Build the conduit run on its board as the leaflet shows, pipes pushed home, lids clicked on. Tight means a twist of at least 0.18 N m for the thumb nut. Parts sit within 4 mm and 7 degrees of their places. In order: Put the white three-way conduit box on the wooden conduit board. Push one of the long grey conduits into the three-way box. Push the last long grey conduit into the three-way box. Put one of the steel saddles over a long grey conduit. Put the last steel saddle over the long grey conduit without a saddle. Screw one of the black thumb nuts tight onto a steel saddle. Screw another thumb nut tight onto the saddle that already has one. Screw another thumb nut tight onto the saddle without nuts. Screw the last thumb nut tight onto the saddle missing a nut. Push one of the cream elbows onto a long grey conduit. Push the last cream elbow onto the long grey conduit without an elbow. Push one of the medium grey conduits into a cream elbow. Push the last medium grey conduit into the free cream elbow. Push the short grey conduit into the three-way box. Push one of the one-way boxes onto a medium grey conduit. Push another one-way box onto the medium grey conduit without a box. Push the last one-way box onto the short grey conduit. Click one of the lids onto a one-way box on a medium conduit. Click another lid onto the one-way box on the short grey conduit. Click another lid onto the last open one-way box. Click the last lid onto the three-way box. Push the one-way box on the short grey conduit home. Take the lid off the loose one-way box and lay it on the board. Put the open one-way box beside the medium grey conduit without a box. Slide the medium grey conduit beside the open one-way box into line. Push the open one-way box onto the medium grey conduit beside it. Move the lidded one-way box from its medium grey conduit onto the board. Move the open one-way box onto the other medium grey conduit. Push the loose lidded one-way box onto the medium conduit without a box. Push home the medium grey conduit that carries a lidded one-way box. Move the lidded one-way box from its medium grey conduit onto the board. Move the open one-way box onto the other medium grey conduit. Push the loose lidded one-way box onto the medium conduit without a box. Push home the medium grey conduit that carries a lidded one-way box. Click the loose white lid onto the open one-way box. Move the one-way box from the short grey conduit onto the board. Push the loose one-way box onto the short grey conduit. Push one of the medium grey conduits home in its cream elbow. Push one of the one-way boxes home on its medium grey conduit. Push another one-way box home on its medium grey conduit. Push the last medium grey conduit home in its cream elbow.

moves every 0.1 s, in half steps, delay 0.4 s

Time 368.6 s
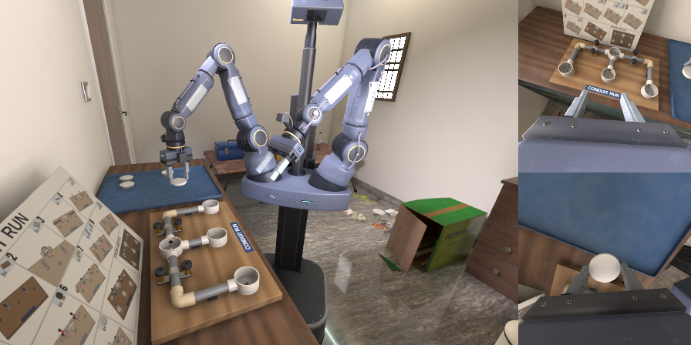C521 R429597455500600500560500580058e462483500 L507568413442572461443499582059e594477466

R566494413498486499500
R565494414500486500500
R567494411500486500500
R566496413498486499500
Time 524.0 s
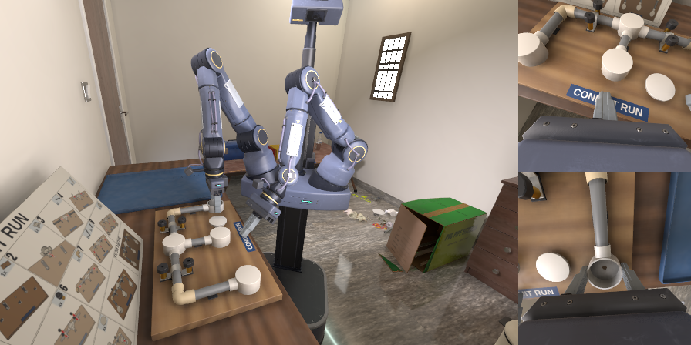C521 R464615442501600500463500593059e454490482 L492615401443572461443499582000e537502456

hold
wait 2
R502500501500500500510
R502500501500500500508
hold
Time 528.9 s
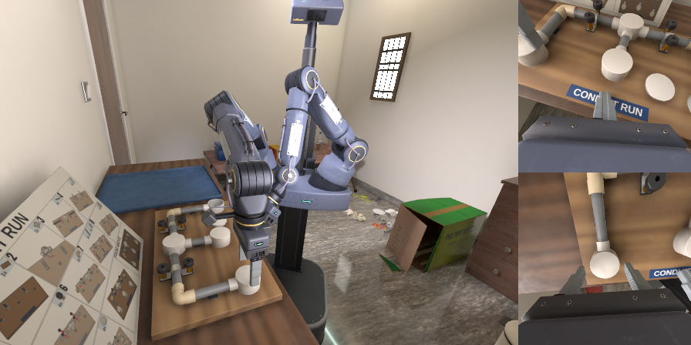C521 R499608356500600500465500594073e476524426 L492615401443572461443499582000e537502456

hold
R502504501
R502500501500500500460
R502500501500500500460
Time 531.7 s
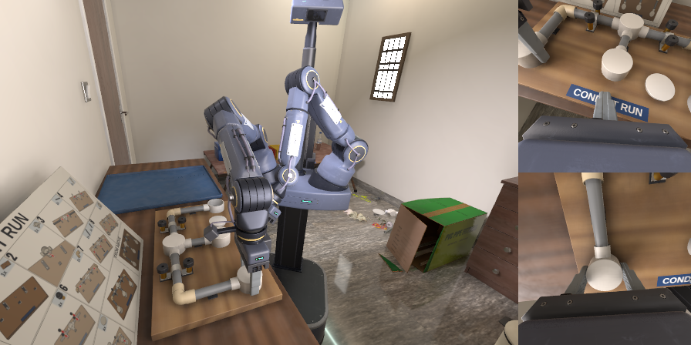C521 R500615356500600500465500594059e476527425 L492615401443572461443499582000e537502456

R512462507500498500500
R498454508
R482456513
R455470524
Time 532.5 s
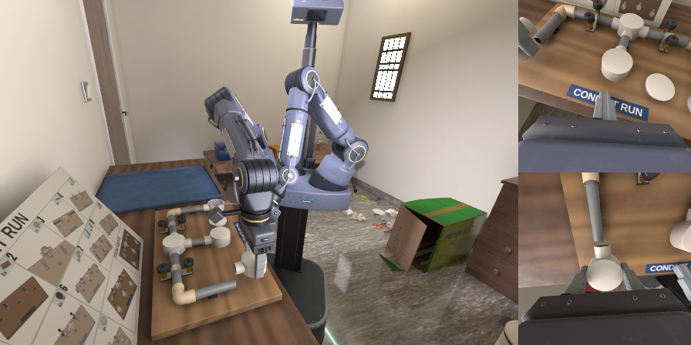C521 R499604361500600500463500593059e474519429 L492615401443572461443499582000e537502456

R464532519
R484540509
R496540503
R503528499
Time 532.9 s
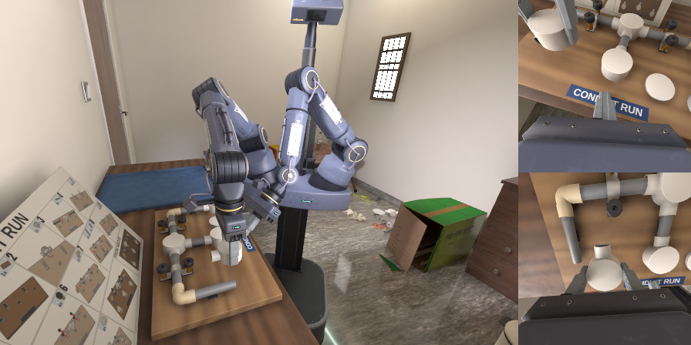C521 R484606369501600500463500593059e463514437 L492615401443572461443499582000e537502456

R501514498
R500504500
R502502501
hold
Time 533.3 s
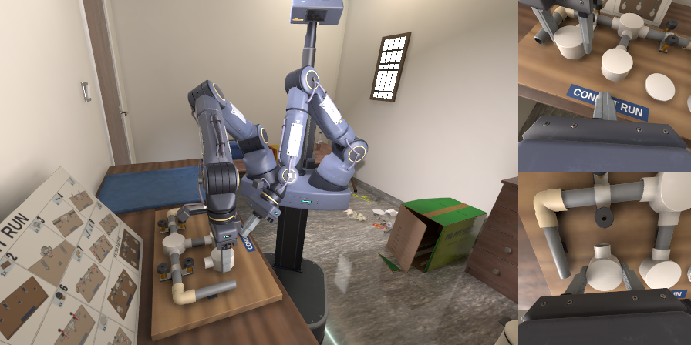C521 R482614370500600500463500593059e462517435 L492615401443572461443499582000e537502456

hold
hold
R503500499500500500510
R503500499500500500508
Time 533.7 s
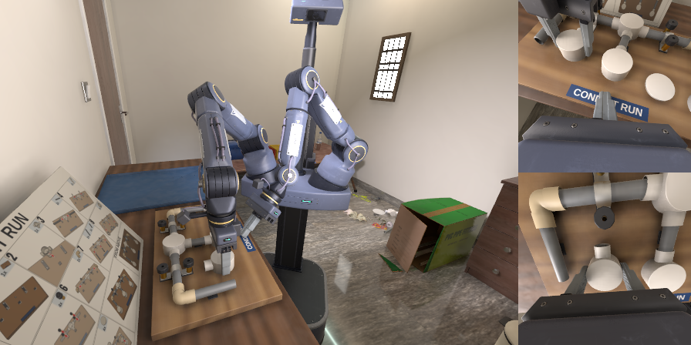C521 R482615370500600500463500593059e462518435 L492615401443572461443499582000e537502456

hold
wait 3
R502482501
R502454501
R498436512499500502506
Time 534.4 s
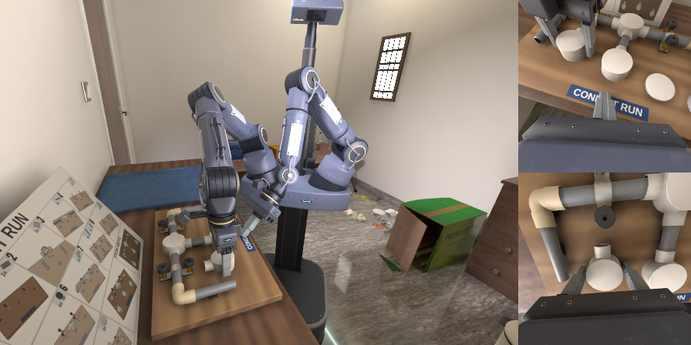C521 R482615370500600500463500593067e462518435 L492615401443572461443499582000e537502456

R494434531
R487446557e477452556
R480468583
R475482600
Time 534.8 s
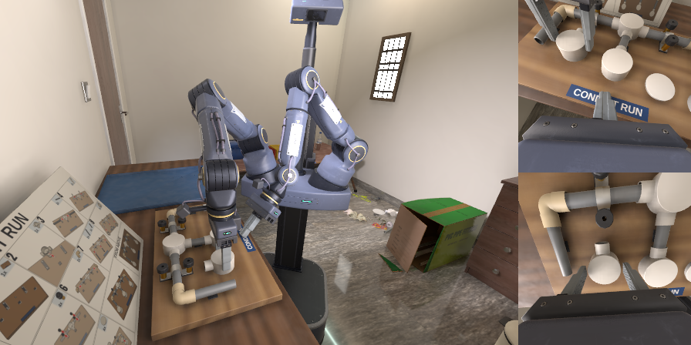C521 R481607371500600500463500593067e462513438 L492615401443572461443499582000e537502456

R474486607
R475488605
R476488603
R475486605
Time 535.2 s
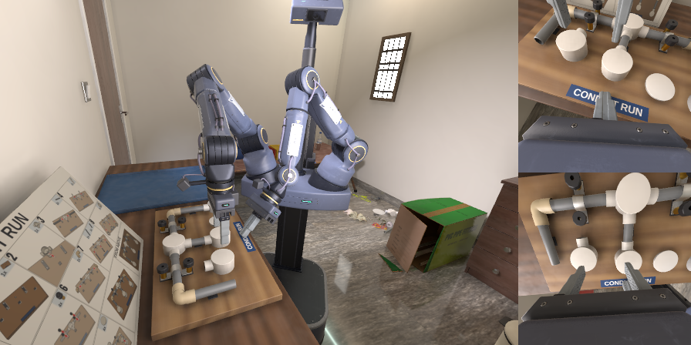C521 R477598391500600499463500593073e457502453 L492615401443572461443499582000e537502456

R474486602
R473488604
R475488605
R478492595
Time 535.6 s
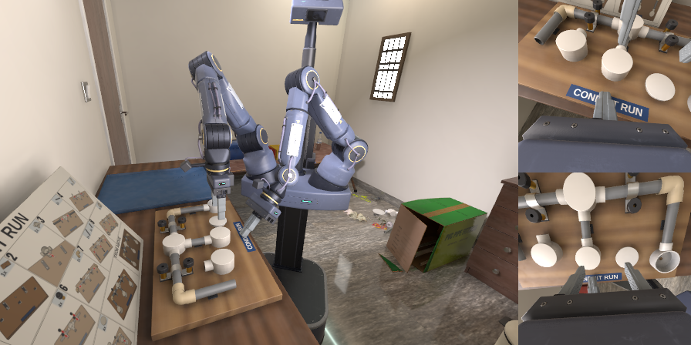C521 R472596411500600499463501593073e455492472 L492615401443572461443499582000e537502456

R480498583
R484518562
R493542535
R498550512
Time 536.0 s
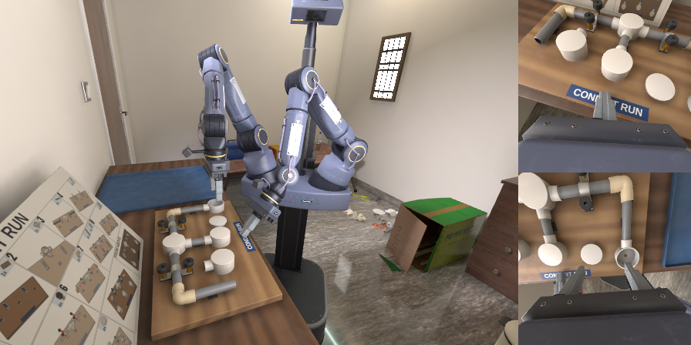C521 R467594433500600499463501593073e460484493 L492615401443572461443499582000e537502456

R501538503
R501522498
R503510499
R503504499
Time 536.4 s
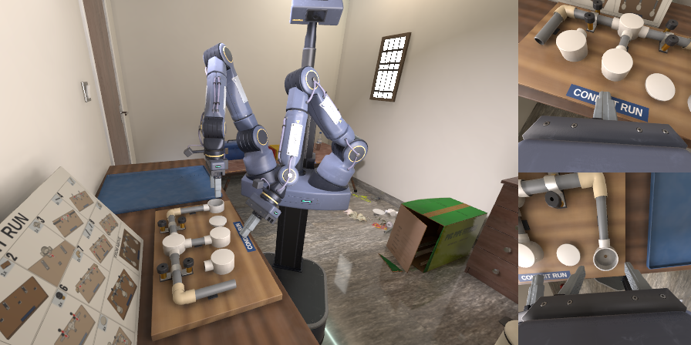C521 R465601443500600500463500593073e460484495 L492615401443572461443499582000e537502456

hold
hold
hold
R501520498500502500500
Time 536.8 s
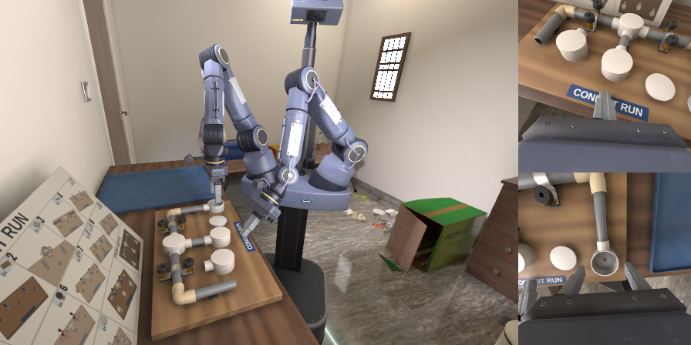C521 R465604443500600500463500593073e458485492 L492615401443572461443499582000e537502456

R499540497500504500500
R501544498
R501536498
R501524498
R500514500
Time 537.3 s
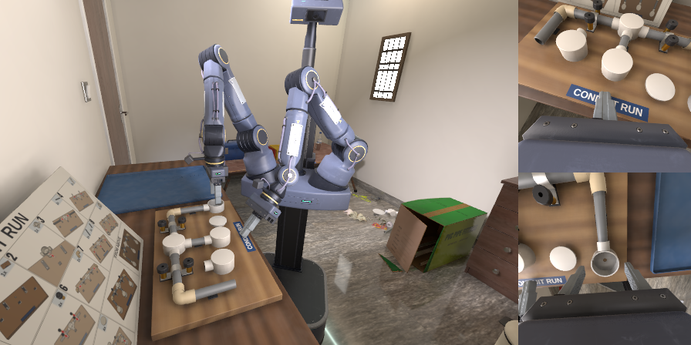C521 R464607442500600500464500593073e456487488 L492615401443572461443499582000e537502456

R503508499
hold
hold
hold
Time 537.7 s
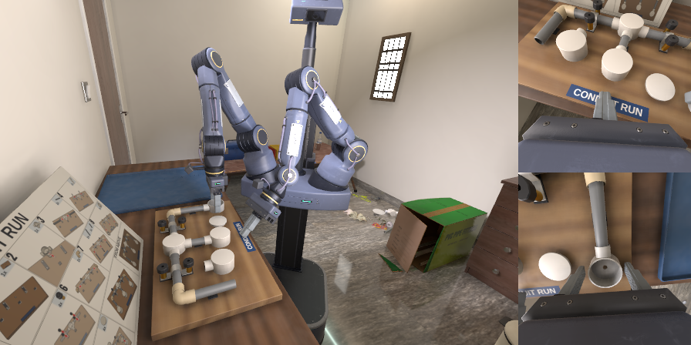C521 R464614442500600500465500594073e453490482 L492615401443572461443499582000e537502456

R502500501500500500460
R502500501500500500460
R500500500500500500460
R501500498
R501500498502500501460
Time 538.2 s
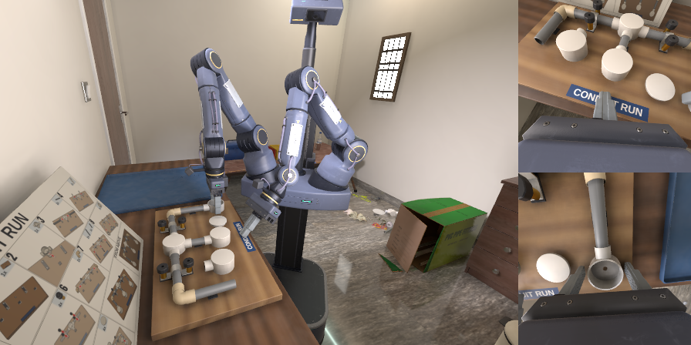C521 R464615442500600500465500593073e453490482 L492615401443572461443499582000e537502456

R503500499502500501460
R503500499500500500490
R503500499500500500490
R501500498500500500490
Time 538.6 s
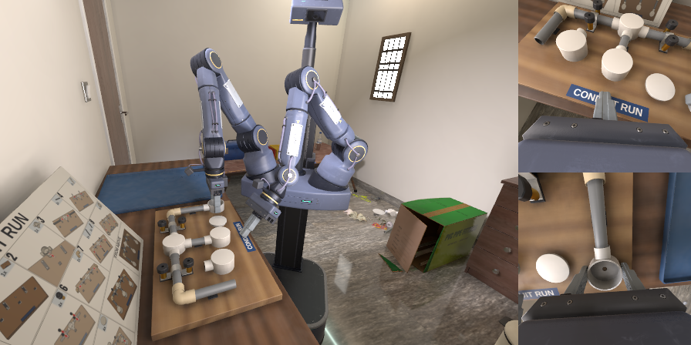C521 R464615442500600500464500593059e453490482 L492615401443572461443499582000e537502456

hold
hold
hold
hold
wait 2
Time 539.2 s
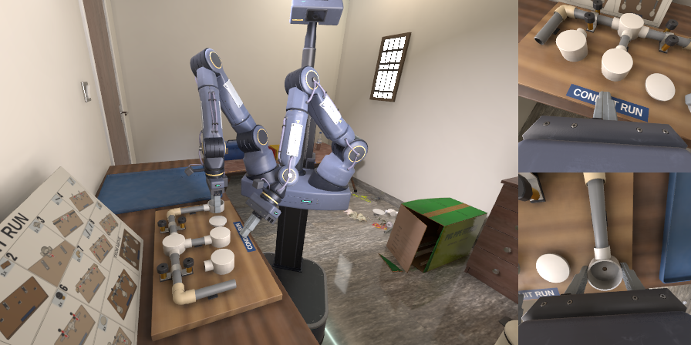C521 R464615442500600500465500594059e453490482 L492615401443572461443499582000e537502456

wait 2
R516500504
R528496511
R524480511
R514460503
R507442495500500500500
R506436481
R504450450
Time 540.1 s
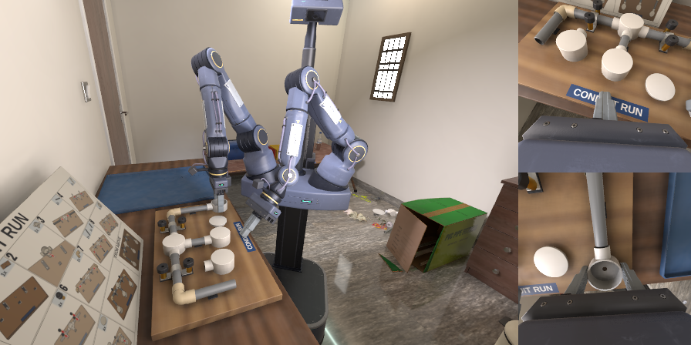C521 R468613444500600500464500593059e455489483 L492615401443572461443499582000e537502456

R505468419
R507480399
R507486395
R511488392
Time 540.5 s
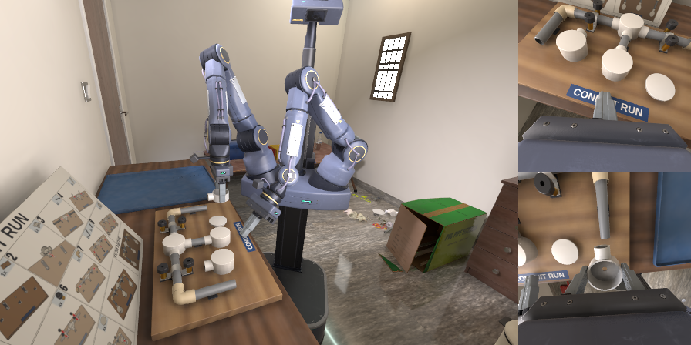C521 R469600437500600500464500593059e459485491 L492615401443572461443499582000e537502456

R518490391
R526492393
R533496397
R538498400
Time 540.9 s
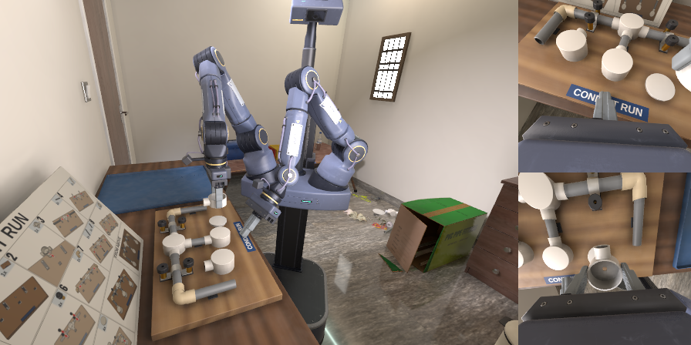C521 R470597414500600500464500593059e455491476 L492615401443572461443499582000e537502456

R545500399
R552504403
R557506408
R565510414
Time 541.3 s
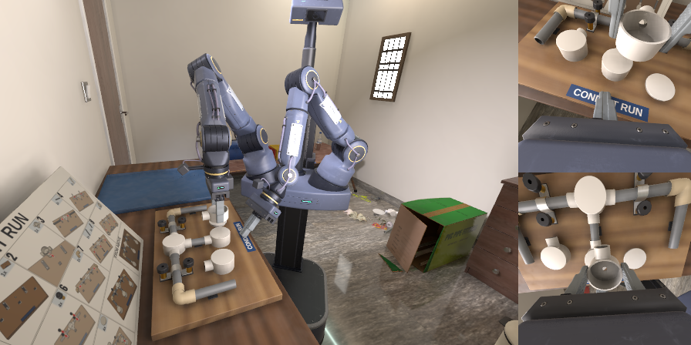C521 R476596394500600500465500593059e456498458 L492615401443572461443499582000e537502456

R573512419
R577514426
R574518435
R558530452
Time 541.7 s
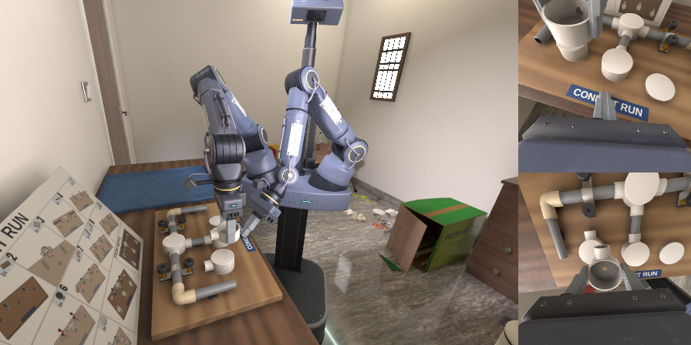C521 R487598373500600501465499594059e464509441 L492615401443572461443499582000e537502456

R537538470
R514534487
R506528497
R502516501
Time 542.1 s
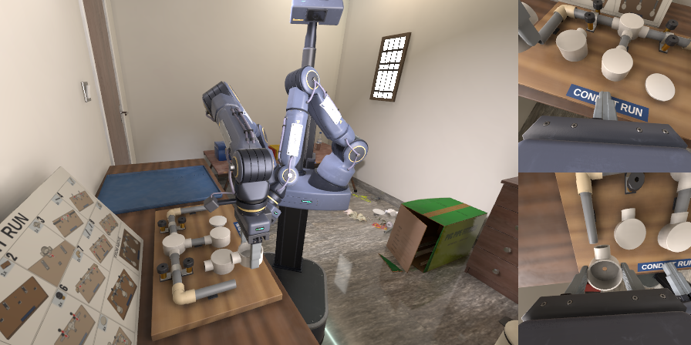C521 R502603359499600501464499593059e476520428 L492615401443572461443499582000e537502456

R500508500
hold
hold
R502500501
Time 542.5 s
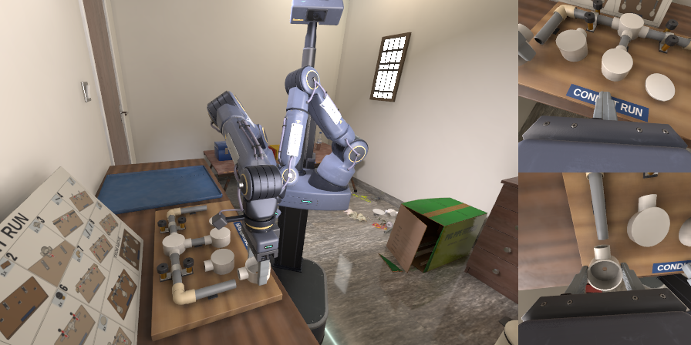C521 R504609357500600500465500593059e478523426 L492615401443572461443499582000e537502456

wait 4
R501498503
hold
hold
hold
R501518503
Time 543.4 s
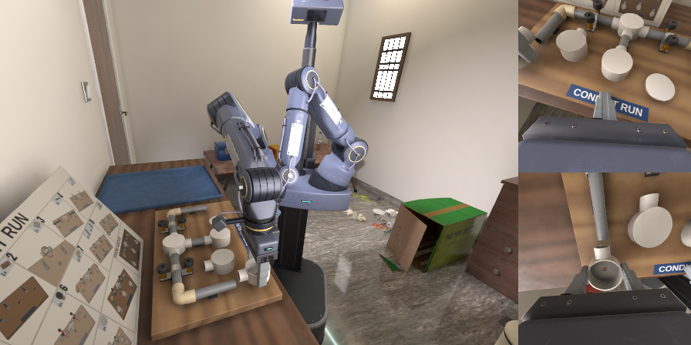C521 R504609357500600500464500593059e478524426 L492615401443572461443499582000e537502456

R499534506
R492528502
R487514495
R486504492
R485500494
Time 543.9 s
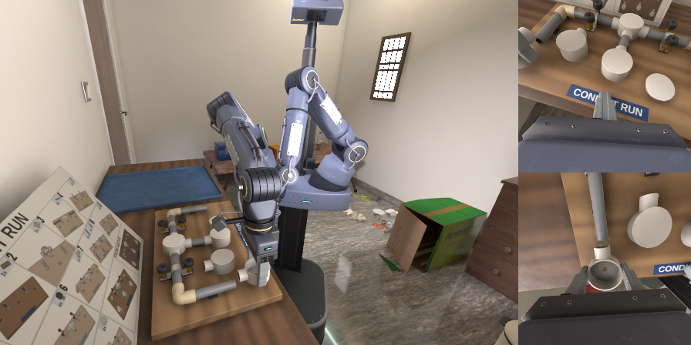C521 R504612358500600500464500593059e477525425 L492615401443572461443499582000e537502456

R487500495
R491500495
hold
hold
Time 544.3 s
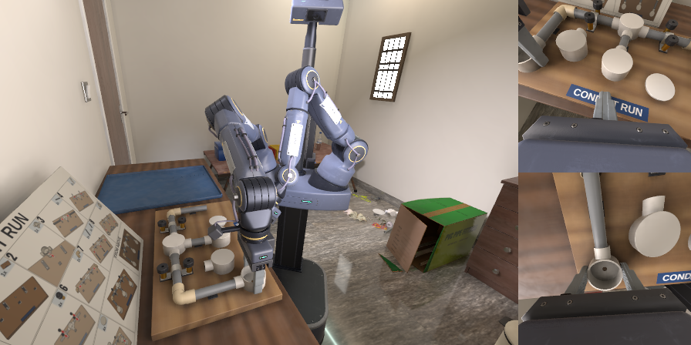C521 R501615357500600500464500593059e476526425 L492615401443572461443499582000e537502456

hold
R494500499
R486500497
R484500496
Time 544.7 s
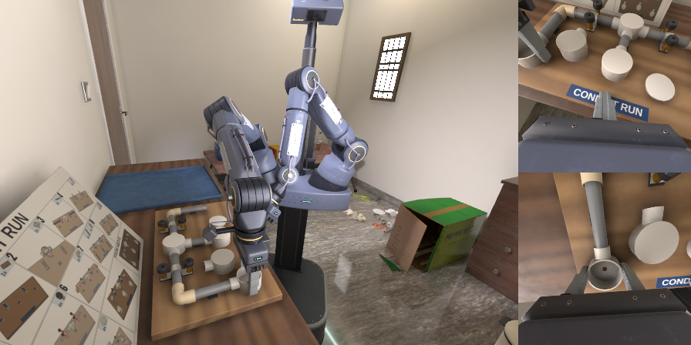C521 R499615356500600500465500593059e476527425 L492615401443572461443499582000e537502456

R482500495
R479500493
R474500493
R474500493
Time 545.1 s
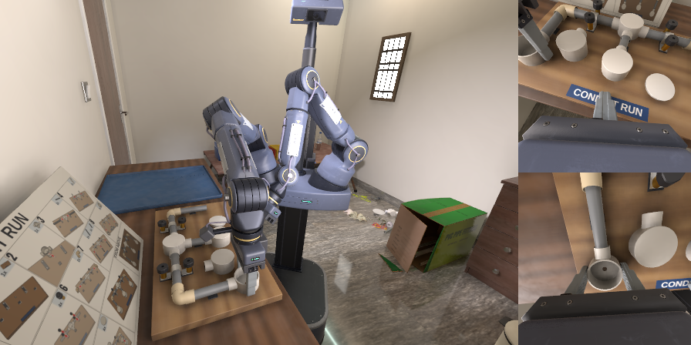C521 R497615356500600500464500593059e475527425 L492615401443572461443499582000e537502456

R473500495
R473502495
R472502494
hold
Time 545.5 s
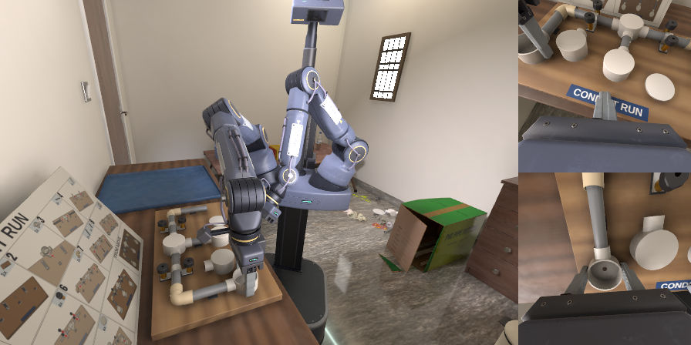C521 R497615355502600500463500593059e474528424 L492615401443572461443499582000e537502456

hold
R480502498
R490502501
R501502503
R509500505
R511500506
